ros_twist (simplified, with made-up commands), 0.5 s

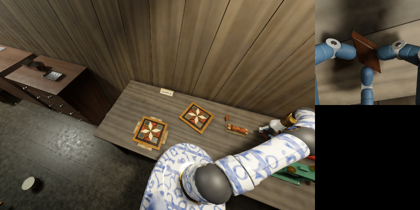R 514 -443 838, -1 -1 -100, 73 68 -1, 30, tips 0 -25 132, 19 11 133, -19 10 132. Base. Camera 7 175 1582, 52 19 -83, 34 -94 0

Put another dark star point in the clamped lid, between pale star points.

twist: {linear: {x: -0.014, y: 0.070, z: 0.091}, angular: {x: 0.00, y: -0.01, z: 0.05}}
gripper: {position: 0.026}
thumb: {thumb_x: 0.000, thumb_y: 0.000, thumb_z: 0.000}
index: {index_x: 0.000, index_y: 0.000, index_z: 0.000}
middle: {middle_x: 0.000, middle_y: 0.000, middle_z: 0.000}
cmd_vel: {linear: {x: 0.000, y: 0.000}, angular: {z: 0.000}}
